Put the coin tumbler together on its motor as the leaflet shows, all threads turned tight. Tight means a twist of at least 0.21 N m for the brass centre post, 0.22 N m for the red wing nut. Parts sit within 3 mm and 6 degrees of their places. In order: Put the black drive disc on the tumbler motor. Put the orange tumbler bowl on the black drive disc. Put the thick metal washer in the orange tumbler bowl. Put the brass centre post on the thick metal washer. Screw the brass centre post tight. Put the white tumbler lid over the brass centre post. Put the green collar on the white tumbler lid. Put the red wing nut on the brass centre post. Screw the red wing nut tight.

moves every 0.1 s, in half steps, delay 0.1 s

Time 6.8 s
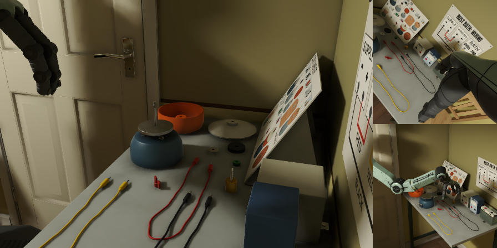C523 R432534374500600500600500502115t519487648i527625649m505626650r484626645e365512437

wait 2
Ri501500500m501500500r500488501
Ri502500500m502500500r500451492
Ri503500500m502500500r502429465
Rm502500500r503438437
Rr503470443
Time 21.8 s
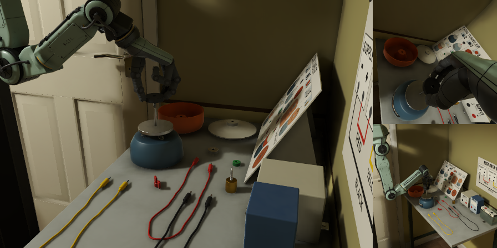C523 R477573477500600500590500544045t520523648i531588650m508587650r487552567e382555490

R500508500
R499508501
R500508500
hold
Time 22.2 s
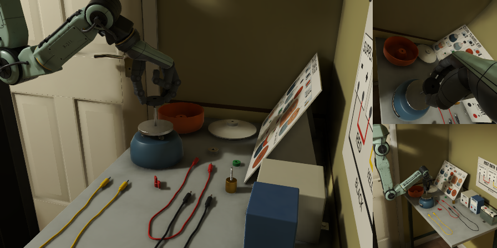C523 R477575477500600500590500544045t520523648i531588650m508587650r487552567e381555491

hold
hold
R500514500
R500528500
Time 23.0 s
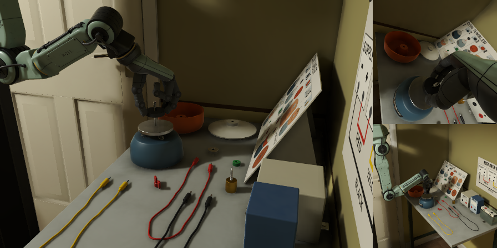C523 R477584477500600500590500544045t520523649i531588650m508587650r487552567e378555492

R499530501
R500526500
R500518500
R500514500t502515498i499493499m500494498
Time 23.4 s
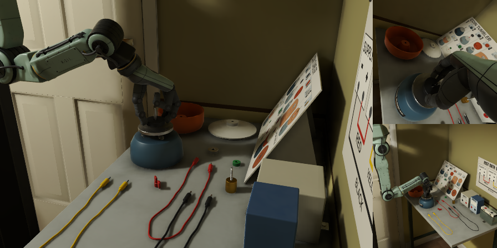C523 R477591477500600500590500544045t520523649i531588650m508587650r487552567e376555493

Rt501505500i500498500m500498500
Rt500499500i500501500m500501500
hold
Ri500501500m500501500
Rt500499500i500501500m500501500
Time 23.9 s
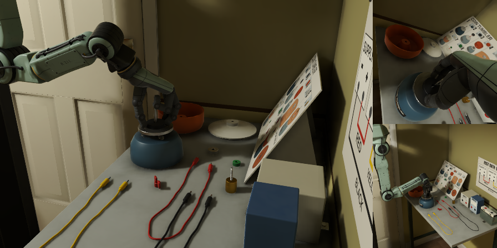C523 R477592477500600500590500544049t520521649i531589650m508589650r487552567e375555493

R500500500t500498500i500503500m500503500
Rt500495500i500505500m500506500r500498503
Rt500497500i500504500m500505500r500497507
Rr500497508
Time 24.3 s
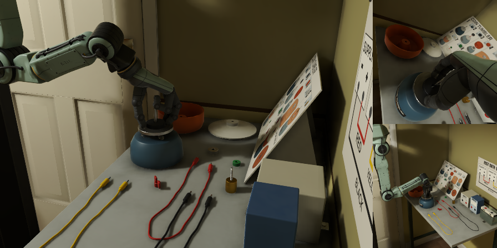C523 R477592477500600500590500544056t520518649i531593650m508593650r487551569e375555493

Rr500498508
Rr500499505
Rr500500504
hold
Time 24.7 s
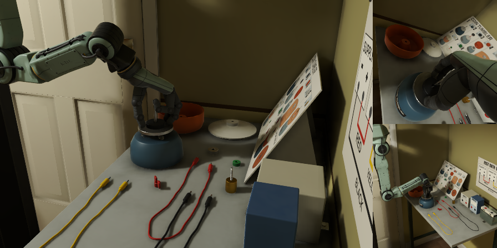C523 R477592477500600500590500544058t520517649i531594650m508595650r487548578e375555493

hold
R502486504t500499500i500501500m500501500
R503474511500502500500
R508470524500510500500
R513474539500518500500
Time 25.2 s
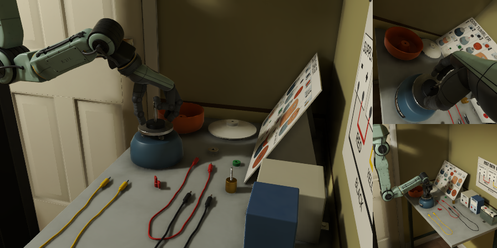C523 R477589478500600500590500543059t520517649i531595650m508595650r487549580e376555493

R518484557500522500500
R522494571500526500500
R525504577501528499500
R525510580500530497500
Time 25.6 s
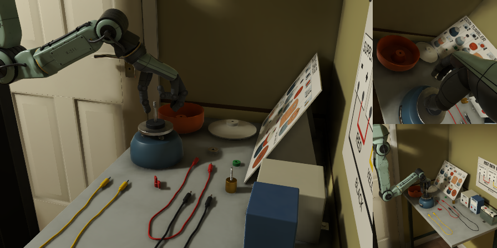C523 R481586490499600500596501528060t520516649i531595650m508595650r487549580e374555494

R525516582501532499500
R526518584501532499500
R528520582501530499500
R526522581501530499500
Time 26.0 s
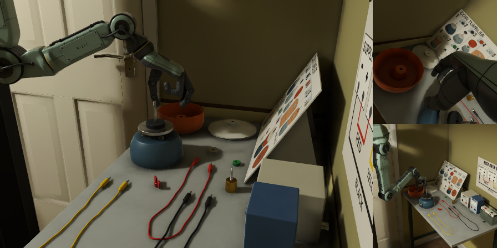C523 R486589508500600500600500504060t520516649i531595650m508595650r487549580e374555494

R525522574501528499500
R520522567501526499500
R517520556501520499500
R515520546500512500500
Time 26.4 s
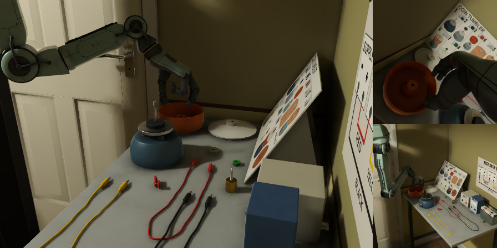C523 R491594525500600500598500482060t520516649i531595650m508595650r487549580e382555497

R511520532500506500500
R507518522
R502512513
R502504504
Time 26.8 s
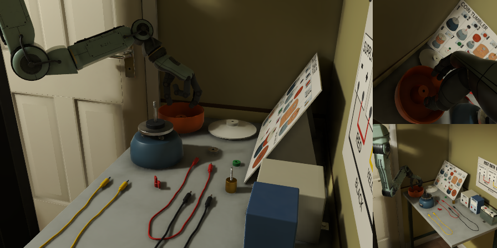C523 R494598533500600499597500476060t520516649i531595650m508595650r487549580e386555500

hold
hold
R499520499
R497540500501500501500
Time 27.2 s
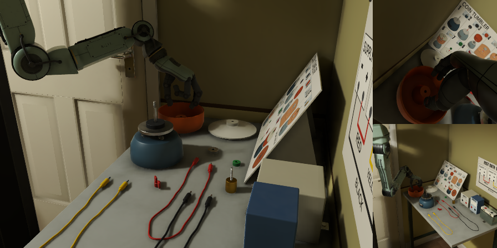C523 R494599533501600500597499476060t520516649i531595650m508596650r487549580e386555500

R497548500
R500546500
R500542500
R500536500
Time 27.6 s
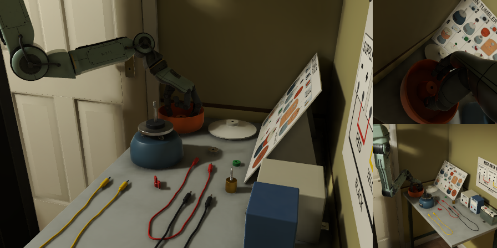C523 R494609533499600500597501476060t520516649i531595650m508596650r487549580e386555499

R499528499
R499520499
R500510500
hold
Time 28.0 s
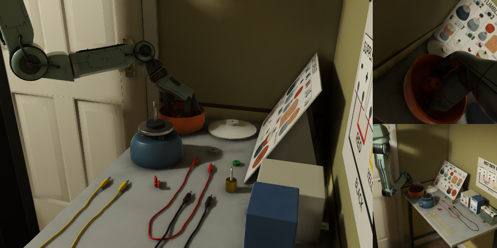C523 R493615533500600500597500476060t520516649i531595650m508595650r487549580e385555499

R500500500
hold
Rt500502500i500498500m500498500
Rt500506500i500495500m500495500
hold
Rt500505500i500495500m500495500
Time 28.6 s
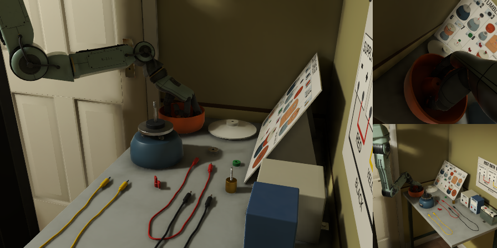C523 R493615533500600500597500476056t520518649i531594650m508594650r487549580e385555499

Rt500504500i500495500m500495500
Rt500504500i500495500m500495500
Rt500499500i500499500m500499500
Rt500509498i499496499m500496498r500500499
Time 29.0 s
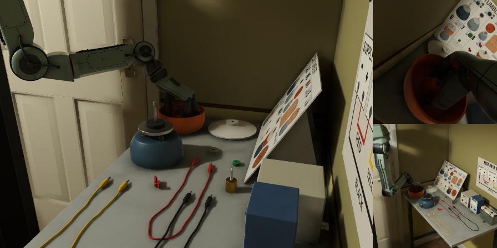C523 R494615533500600500597500476047t520522649i531588650m508588650r487549580e385555499

Rt501519496i499492498m500492497r500500496
Rt502526494i499488497m500488496
Rr500500496
Rt502525494i499488497m500487496r500500497
R500498500i498488498r500500497
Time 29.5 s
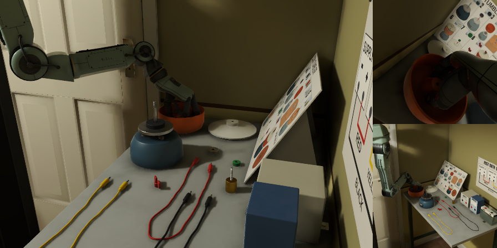C523 R493615533500600500597500476044t519525648i531587650m508588650r487549576e385555499

R500490500t502525494r500500497
R500482500r500501497
R500472500
R500464500i499487497r500501497
